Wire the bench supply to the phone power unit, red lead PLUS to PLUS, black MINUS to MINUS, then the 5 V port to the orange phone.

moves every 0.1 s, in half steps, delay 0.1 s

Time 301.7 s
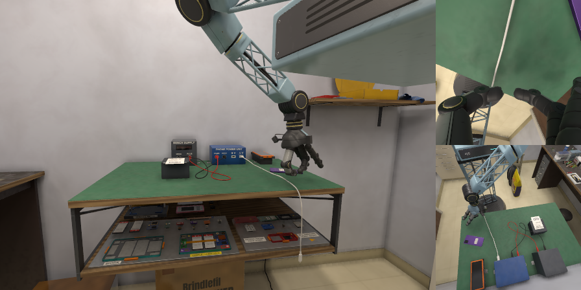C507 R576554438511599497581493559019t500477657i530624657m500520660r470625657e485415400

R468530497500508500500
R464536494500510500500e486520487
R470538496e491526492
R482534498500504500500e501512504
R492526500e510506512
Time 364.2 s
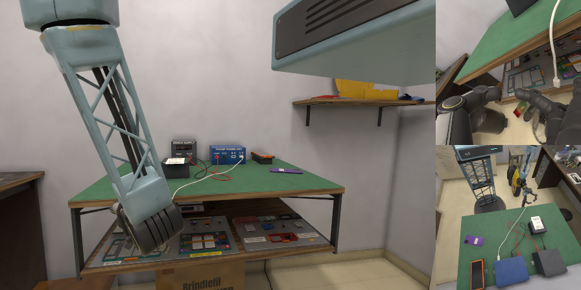C507 R437576390453538580578560517023t500476658i530625657m500522660r470625657e457438306

hold
hold
hold
hold
hold
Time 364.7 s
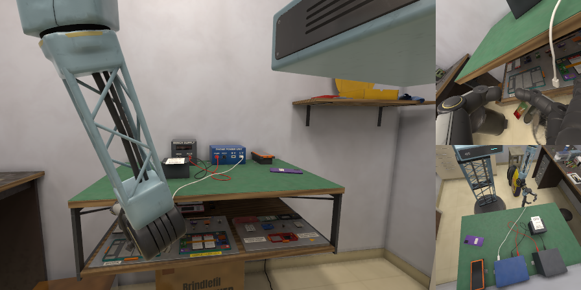C507 R438576390453538580578560518023t500476658i530625657m500522660r470625657e457438306

R500500500
R500510500e500510500
R500526500e500526500
R500542500e500544500
R500552500e500554500
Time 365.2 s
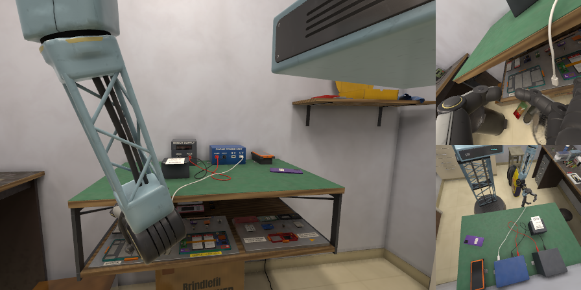C507 R438579390453538580578560517023t500476658i530625657m500522660r470625657e457441306

R502552500e500554500
R502548500e500550500
R500546500e500548502
R500542500e500544500
R500532502e498530498
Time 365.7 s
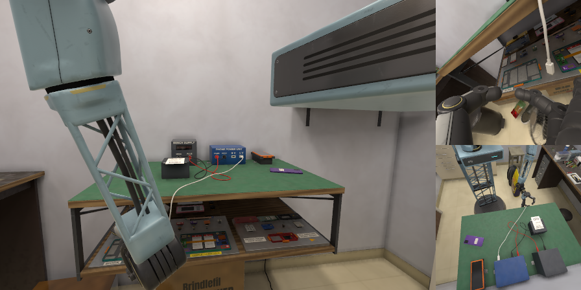C507 R438592390453538580578560518023t500476658i530625657m500522660r470625657e457454306

Re500514500
R500502500
hold
hold
hold
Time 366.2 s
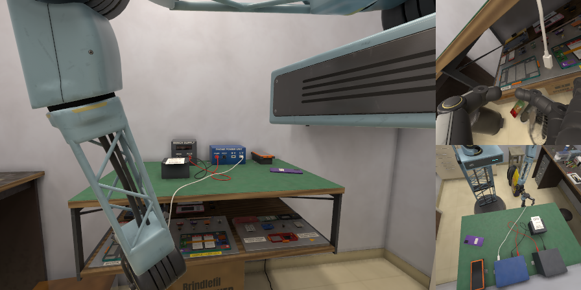C507 R438596390453538580578560518023t500476658i530625657m500522660r470625657e457458306

R502498498501506494500t500503500m500498500
R506498499504514489500t500502499i500499501m500497498
R509496498506522483500t500505498i500495505m500492496r500497503
R513496499507526479500t500501499i500500501m500498499r500500499
R511494496507530477500t500503499i500497503m500495499r500498502
